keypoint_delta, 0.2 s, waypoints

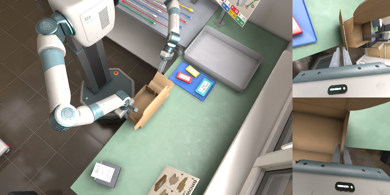R -75 1272 430, 8 99 -7, -63 0 -77, 9. L 134 1216 725, -31 73 -61, -50 -67 -55, 13. Base. Camera 2123, 3 91 41, 100 -4 0

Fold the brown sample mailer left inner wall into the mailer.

R499510498495500497501500504 L468478419475468470533540534 B500500500
